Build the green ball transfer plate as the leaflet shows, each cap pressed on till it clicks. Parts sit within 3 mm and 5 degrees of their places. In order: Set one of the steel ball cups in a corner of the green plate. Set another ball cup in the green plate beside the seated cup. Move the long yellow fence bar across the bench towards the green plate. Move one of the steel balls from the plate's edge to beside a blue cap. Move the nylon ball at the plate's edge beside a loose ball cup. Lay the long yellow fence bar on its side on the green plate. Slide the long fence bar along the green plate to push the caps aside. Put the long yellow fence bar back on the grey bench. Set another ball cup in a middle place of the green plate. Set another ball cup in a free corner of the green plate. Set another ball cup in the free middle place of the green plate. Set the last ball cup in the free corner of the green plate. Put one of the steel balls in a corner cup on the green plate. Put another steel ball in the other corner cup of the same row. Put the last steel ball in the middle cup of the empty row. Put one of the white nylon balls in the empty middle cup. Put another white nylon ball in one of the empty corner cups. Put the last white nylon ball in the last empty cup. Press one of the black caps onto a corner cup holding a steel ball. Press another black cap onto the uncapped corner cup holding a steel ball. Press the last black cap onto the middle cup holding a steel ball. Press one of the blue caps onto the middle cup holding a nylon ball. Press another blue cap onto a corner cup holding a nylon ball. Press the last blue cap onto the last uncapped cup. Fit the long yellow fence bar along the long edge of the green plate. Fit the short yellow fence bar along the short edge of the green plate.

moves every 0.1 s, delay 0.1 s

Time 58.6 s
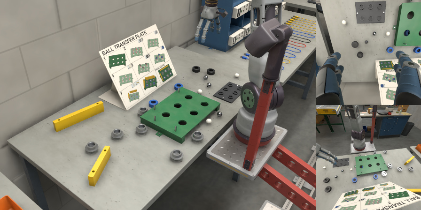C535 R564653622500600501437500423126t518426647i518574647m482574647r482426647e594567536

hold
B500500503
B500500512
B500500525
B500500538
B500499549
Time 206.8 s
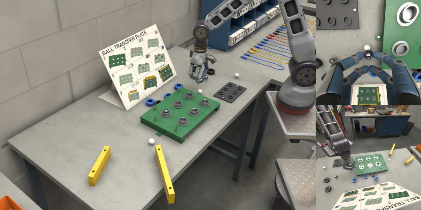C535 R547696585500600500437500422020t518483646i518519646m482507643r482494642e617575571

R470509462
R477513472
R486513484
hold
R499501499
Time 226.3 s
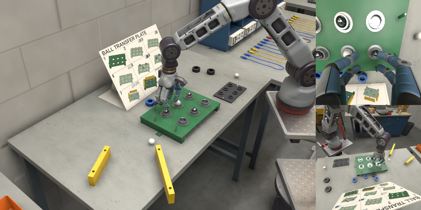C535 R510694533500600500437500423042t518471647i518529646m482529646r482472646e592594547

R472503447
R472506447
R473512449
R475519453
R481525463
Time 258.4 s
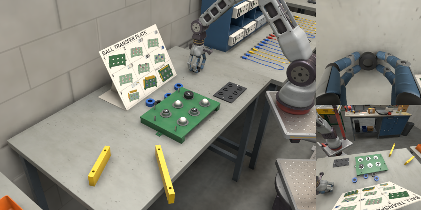C535 R557714648500600500437500422034t519475646i518524646m482525645r482475646e612588605

R500500500i500503501r500497501
Rt500501500i500498500m500499500r500501500
Rt500505500i500494500m500495500r500505500
Rm500494500
Rt500505500i500495500m500495500r500505500
Rt500505500m500495500r500505500
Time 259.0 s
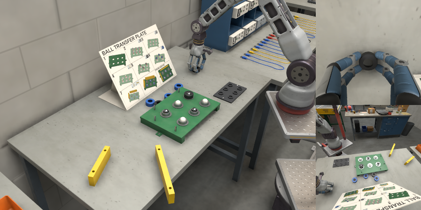C535 R557714648500600500437500422030t519477647i518523647m482524647r482477647e612588605

Rt500505498i500491497m500492497r500508498
Rt500514495i500477491m500478492r500521492
Rt500522489i500466483m500466483r500532484
Rt500524489i500465483m500465483r500534483
Rm500467484r500534483
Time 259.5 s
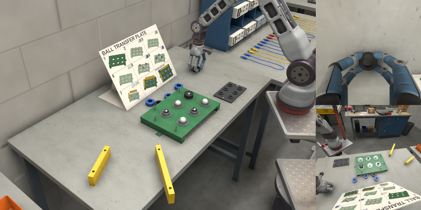C535 R557714648500600500437500422022t520481645i518519646m482520646r482479646e612588605

R500498500i500468484
R499489499t498520491m500468484
R498478496
R495467487
R491462477
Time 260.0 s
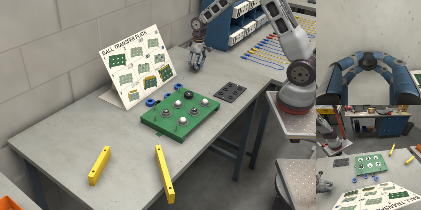C535 R556706646500600500437500423021t520482645i518519646m482520646r482479646e614585602

R486465465
R482473457
R480482451
R480488450
R480493449
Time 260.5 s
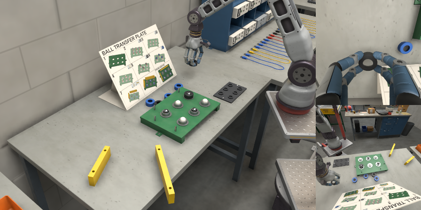C535 R547693624500600500437500423021t520482645i518519646m482520646r482479646e617578589

R480496448
R479498448
R479499448
R479500448
R479500448
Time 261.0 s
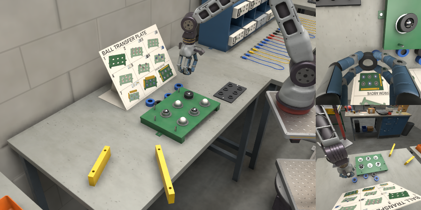C535 R536692598500600500437500423021t520482645i518519646m482520646r482479646e613578577

R479500449i501468484m501468484r501534483
R480501449i501468484m501468484r501534483
R480500448i501468484m501468484r501534483
R480500448500500500500i502468484m502468484r502534483
R479500448i502468484m502468484r502534483
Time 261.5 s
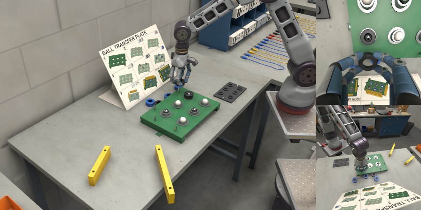C535 R526692571500600500437500423021t520482645i518519646m482520646r482479646e606581566

R479501448i502468484m502468484r502534483
R479502448t497519492i502468484m502468484r502534483
R479502449i502468484m502468484r502534483
R480504450i502468484m502468484r502534483
R481506453t497520491i502468484m502468484r502534483
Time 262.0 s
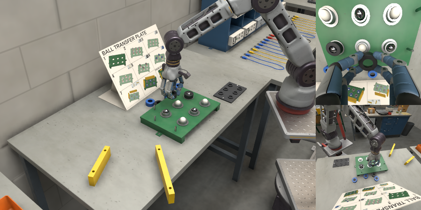C535 R515693545500600501437501423021t520482645i518518646m482520646r482479646e598588555

R485511462i502468484m502468484r502534483
R490512474i502468484m502468484r502534483
R495509487i502468484m502468484r502534483
Ri502468484m502468483r502534482
Ri502468484m502468483r502534482
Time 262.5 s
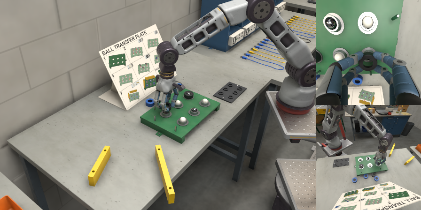C535 R510697533500600500437500423021t520482645i518519646m482520646r482479646e593593549

R500500501i502468484m502468483r502534482
Ri503468484m502468484r502534483
Ri503468484m503468484r503534483
Ri503468484m503468484r503534482
Ri503468484m503468484r503534482
Ri503468484m503468484r503534482
Ri503468484m503468484r503534482
R500501500i503468484m503468484r503534482
R500504499i503468484m503468484r503534482
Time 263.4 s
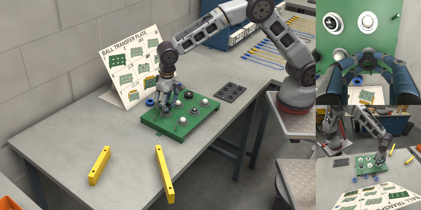C535 R510697533500600500437500423021t520482645i518519646m482519645r482480645e593593549

R500508498i503468484m503468484r503533483
R500511498i503468484m503468484r503533483
R500512499i503468484m503468484r503533483
R500512500i503468484m503469484r503534482
R500510500i503468484m503469484r503534482
